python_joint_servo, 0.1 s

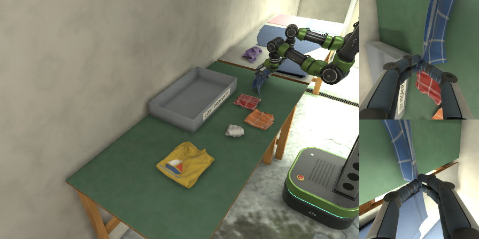R joints -14 6 97 6 -104 18, 562 -105 123, 59 4 -80, 80 -10 59, 0, tips 0 -6 147, 12 6 148, -12 5 147. L joints -14 6 96 6 -104 18, 566 103 123, 59 -4 -81, -81 -9 -59, 0, tips 0 7 145, 12 -5 146, -12 -4 146. Torso joints 738. Base. Camera 31 1598 1004, 48 -61 -62, -80 -59 -4
right.servo_j([-0.243, 0.097, 1.685, 0.109, -1.817, 0.319])
right.gripper.move(0.000)
right.move_thumb(0.000, -0.006, 0.147)
right.move_index(0.012, 0.006, 0.148)
right.move_middle(-0.012, 0.005, 0.147)
left.servo_j([-0.243, 0.109, 1.671, 0.108, -1.817, 0.310])
left.gripper.move(0.000)
left.move_thumb(0.000, 0.007, 0.145)
left.move_index(0.012, -0.005, 0.146)
left.move_middle(-0.012, -0.004, 0.146)
torso.move(0.738)
base.move(0.000, 0.000, 0.000)

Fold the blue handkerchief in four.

right.servo_j([-0.245, 0.076, 1.721, 0.081, -1.729, 0.298])
right.move_thumb(0.000, 0.013, 0.137)
right.move_index(0.012, -0.009, 0.141)
right.move_middle(-0.012, -0.007, 0.141)
left.servo_j([-0.247, 0.084, 1.711, 0.079, -1.729, 0.295])
left.move_thumb(0.000, -0.008, 0.138)
left.move_index(0.012, 0.007, 0.141)
left.move_middle(-0.012, 0.006, 0.141)
